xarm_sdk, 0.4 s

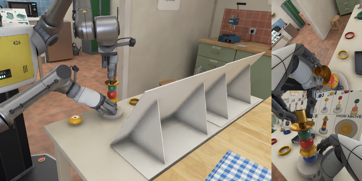R 558 128 41, 2 65 -76, 100 1 3, 77, tips 11 4 134, 26 98 136, 7 98 135, -11 43 72. L 571 157 178, 0 0 -100, 60 -80 0, 20, tips 15 -28 134, 26 -65 135, 6 -63 134, -11 -47 60. Base. Camera 1056 -493 473, -45 80 -40, 86 51 5
right.set_servo_cartesian([558.2, 127.8, 41.2, 177.9, -40.4, 91.7])
right.set_gripper_position(635)
right.move_thumb(11.0, 4.1, 134.1)
right.move_index(25.5, 97.9, 135.8)
right.move_middle(7.0, 97.8, 135.1)
right.move_ring(-10.9, 43.5, 71.7)
left.set_servo_cartesian([570.7, 156.9, 178.1, -179.8, -0.1, 37.1])
left.set_gripper_position(160)
left.move_thumb(14.9, -28.2, 134.2)
left.move_index(26.0, -64.8, 135.3)
left.move_middle(6.2, -63.2, 134.4)
left.move_ring(-10.8, -46.9, 60.4)
base.move(0.0, 0.0, 0.0)

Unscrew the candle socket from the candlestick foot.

right.set_servo_cartesian([557.6, 126.8, 33.9, 180.0, -40.1, 90.1])
right.set_gripper_position(629)
right.move_thumb(11.1, 4.1, 134.1)
right.move_index(25.5, 98.1, 135.8)
right.move_middle(2.8, 96.1, 136.2)
right.move_ring(-10.4, 43.4, 71.5)
left.set_servo_cartesian([572.7, 155.8, 179.3, -179.7, -0.7, 46.6])
left.set_gripper_position(36)
left.move_thumb(14.1, -44.2, 130.2)
left.move_index(25.0, -58.7, 133.3)
left.move_middle(6.2, -60.2, 133.4)
base.move(0.0, -0.1, 0.0)
